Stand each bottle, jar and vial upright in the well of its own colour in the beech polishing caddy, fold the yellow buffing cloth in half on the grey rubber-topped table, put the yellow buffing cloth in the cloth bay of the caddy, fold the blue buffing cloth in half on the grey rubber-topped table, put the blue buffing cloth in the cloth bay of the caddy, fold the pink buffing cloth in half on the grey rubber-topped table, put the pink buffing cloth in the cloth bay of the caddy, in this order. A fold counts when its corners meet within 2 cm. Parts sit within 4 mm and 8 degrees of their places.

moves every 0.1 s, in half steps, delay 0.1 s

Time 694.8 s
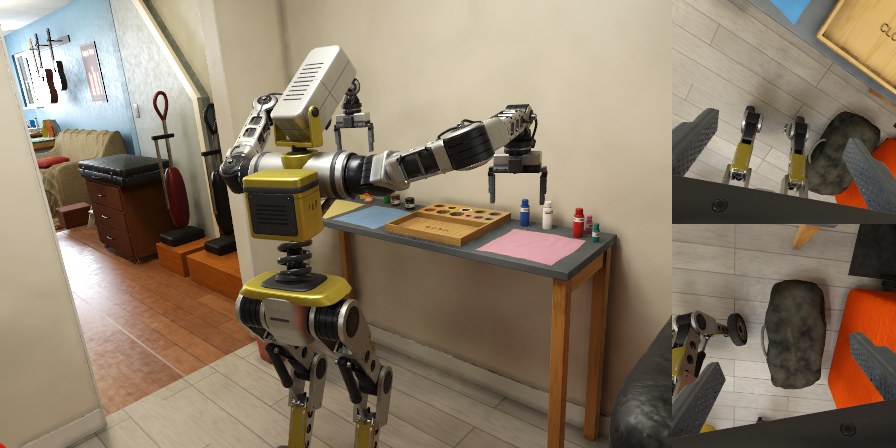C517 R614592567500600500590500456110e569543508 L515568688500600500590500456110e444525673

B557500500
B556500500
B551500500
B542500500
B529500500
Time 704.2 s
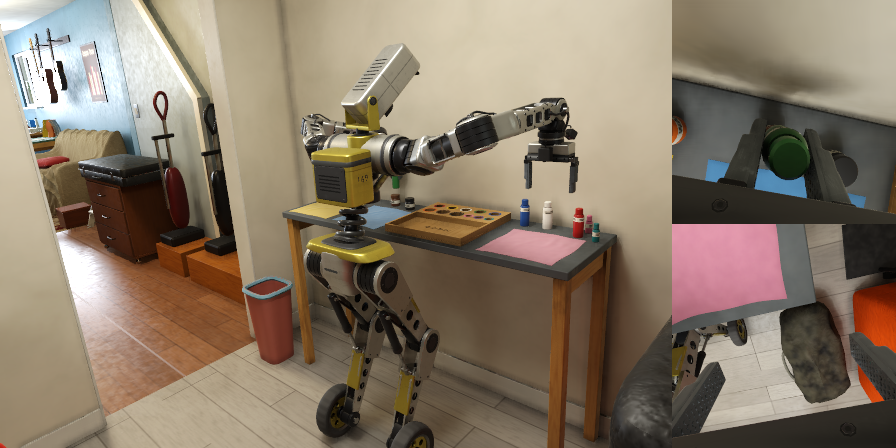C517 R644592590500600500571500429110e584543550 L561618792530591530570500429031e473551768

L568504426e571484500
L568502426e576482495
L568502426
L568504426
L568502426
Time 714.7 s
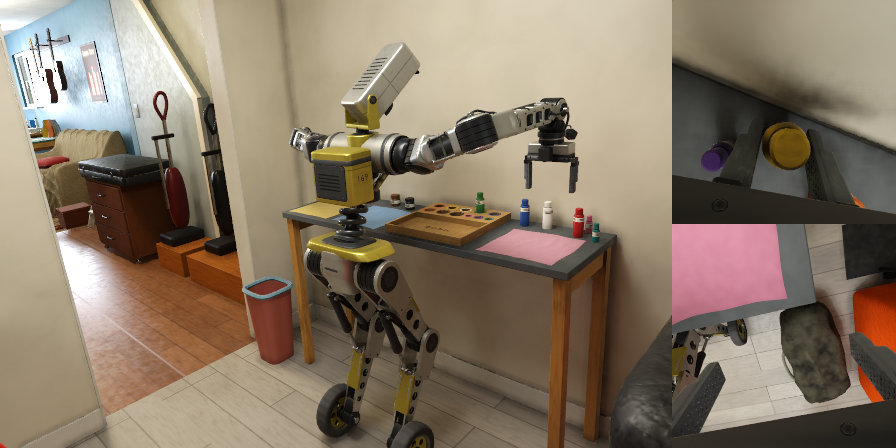C517 R644592590500600500571500429110e584542550 L522638836527588538581500442035e460563767

hold
L500500500500500500496
hold
L500500500500500500496
hold
L500500500500500500505
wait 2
L500486500
L499470498
L497446497
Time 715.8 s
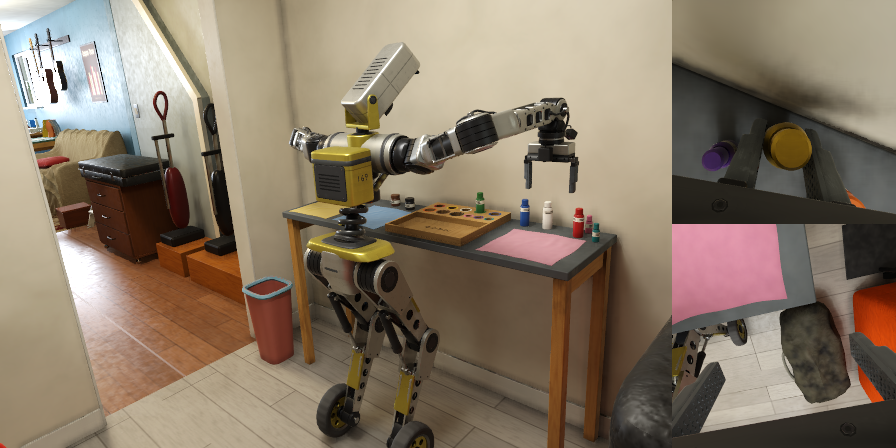C517 R644592590500600500571500429110e584542550 L522637836527588538581500442031e460563767

L500430494
L513426479
L528434462500502500500
L547460445e501478498
L561490433500504500500
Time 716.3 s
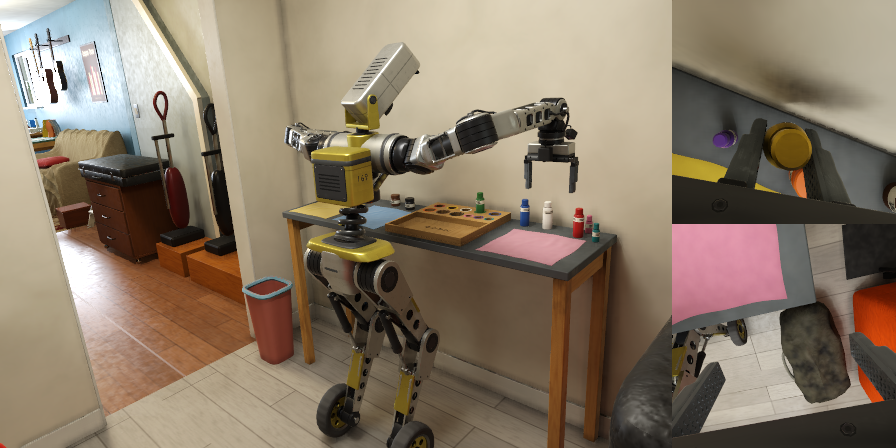C517 R644592590500600500571500429110e584542550 L525619831528588538581500441031e455558765

L568502426
L566502425498504499500
L566502425498504499500
L566502425500504500500
L566502425500504500500
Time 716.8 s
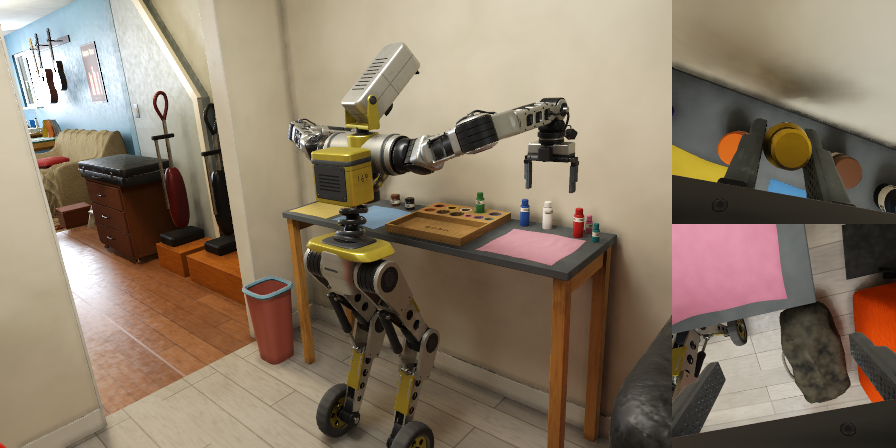C517 R644592590500600500571500429110e584543550 L542618811529588537579500439031e460555766

L566502425500504500500e552480509
L565502427500504500500
L567500428498506499500
L566500425
L566500425500504500500
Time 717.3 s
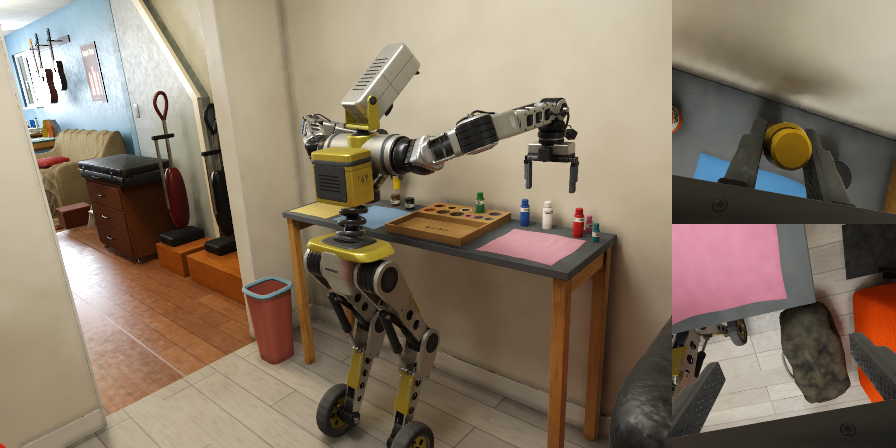C517 R644592590500600500571500429110e584543550 L561619791530588536577500436031e474551768

L566502425500504500500
L566502425500504500500
L566502425500504500500e578488490
L565500427500504500500
L565500427500504500500
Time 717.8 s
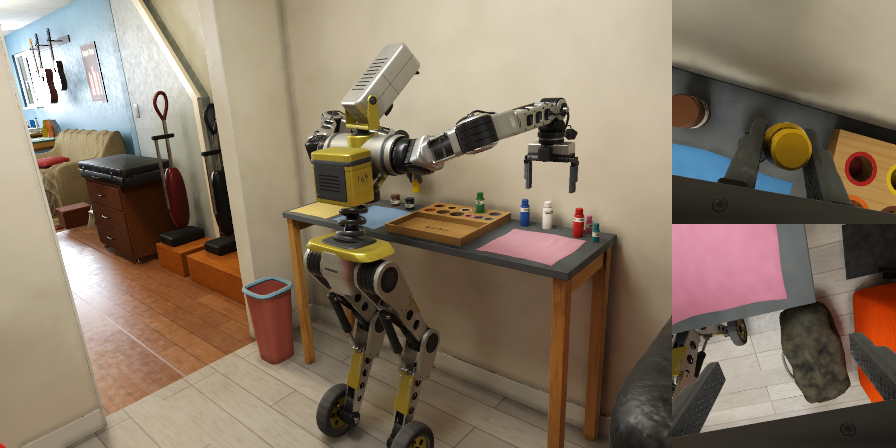C517 R644592590500600500571500429110e584542550 L579619770531588535574500433031e495549767

L566502425499506498500
L566500425
L565500427500504500500
L566502425500504500500
L563506429500504500500
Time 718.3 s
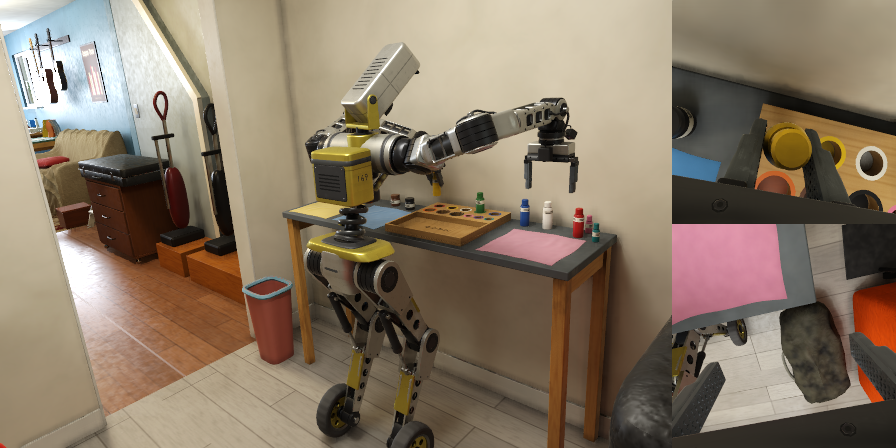C517 R644592590500600500571500429110e584542550 L597619749533588534572500430031e517549760

L547520447
L528536469
L512536487501502498500
L503528497
L498514499
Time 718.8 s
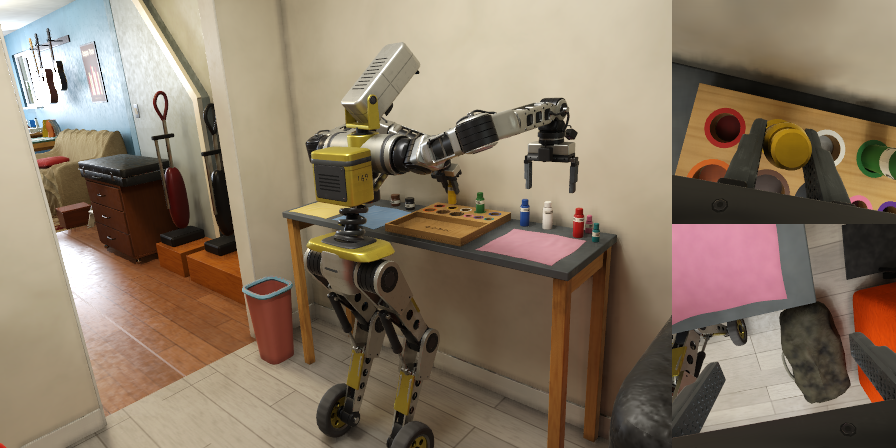C517 R644592590500600500571500429110e584542550 L608626737533588533570500429031e530554752

hold
hold
L499500502
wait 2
L500504500
L500506500
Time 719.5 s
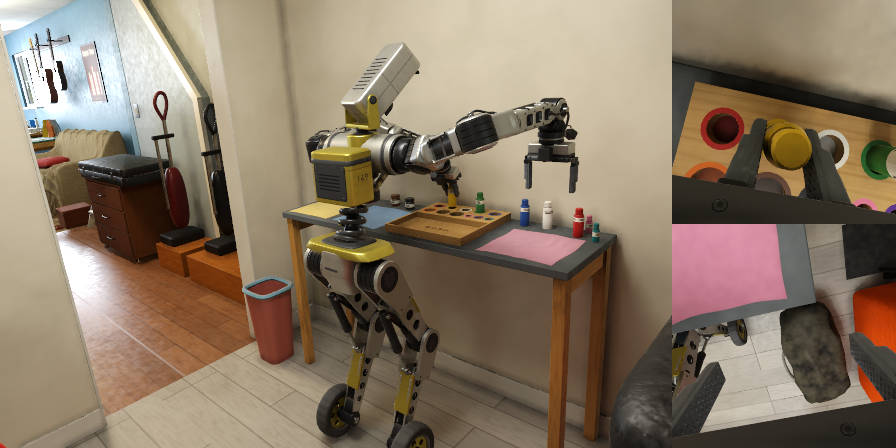C517 R644592590500600500571500429110e584542550 L608628737534588533570500429031e530555752

L500508500
L500508500
L500510500e503498497
L500512500
L500514500
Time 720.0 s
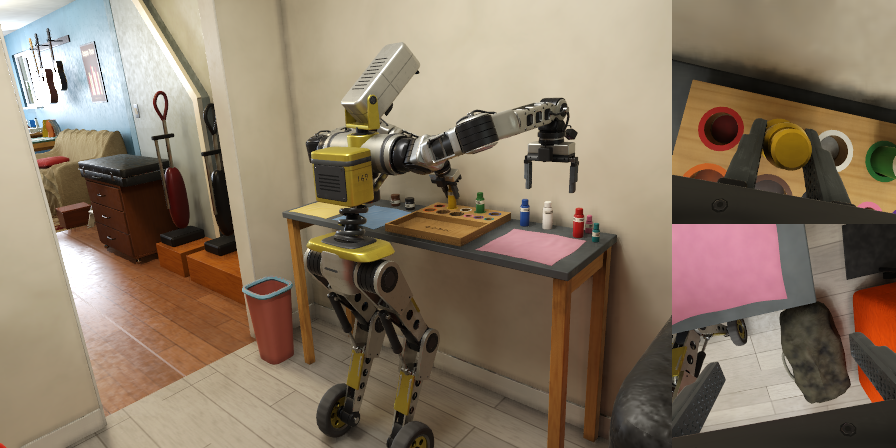C517 R644592590500600500571500429110e584543550 L608630737534588533570500429031e531556752

L500516500
L500514500
L500514500
L500512500
hold
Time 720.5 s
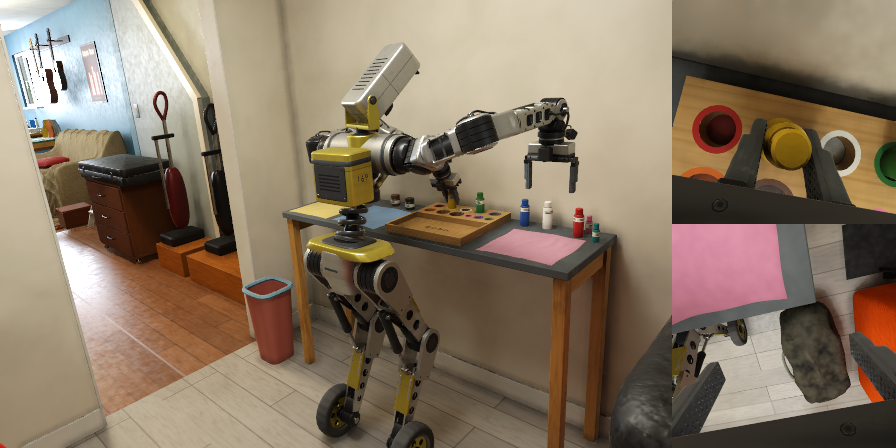C517 R644592590500600500571500429110e584543550 L608634737534588533570500429031e531558752

L500502500
hold
hold
L500502500500500500516
hold
hold
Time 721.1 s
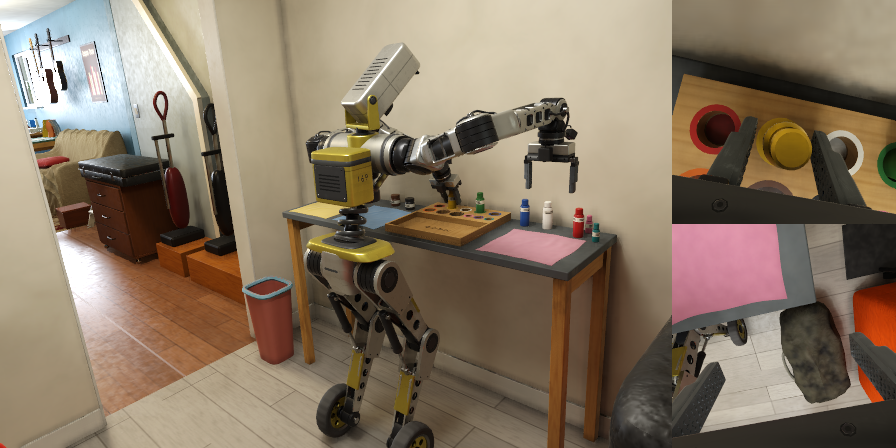C517 R644592590500600500571500429110e584543550 L608635737534588533570500429047e531558752

hold
L499496498
L494488492
L486476485
L476464476
L471458473
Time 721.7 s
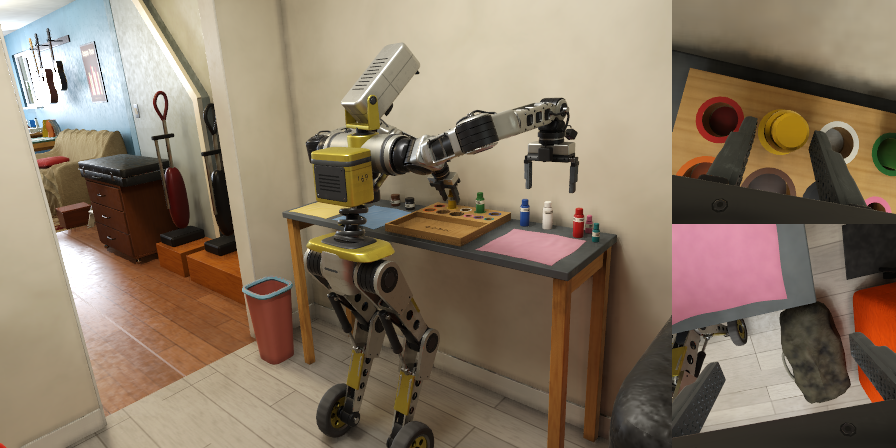C517 R644592590500600500571500429110e584543550 L605632734534588533570500429047e531556752

L469456470
L474462474
L482474482
L490486491
hold
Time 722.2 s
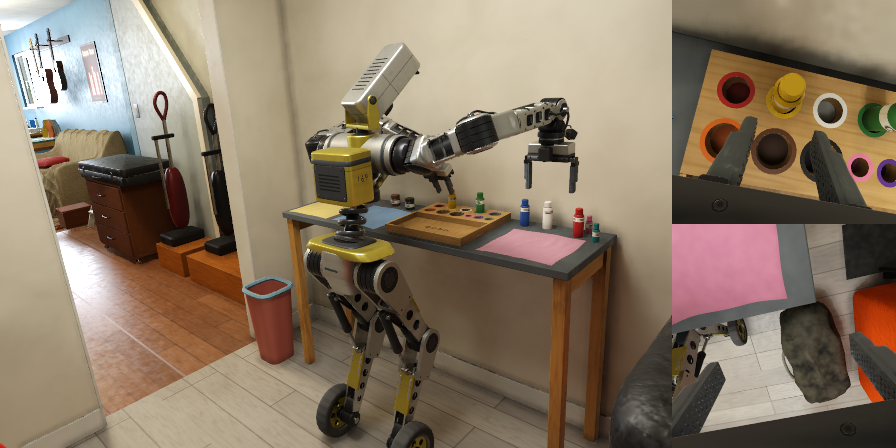C517 R644592590500600500571500429110e584543550 L599622728534588533570500429047e528549753

hold
hold
L491500508
L480500517499500502503
L466498532
L454498545500500500503
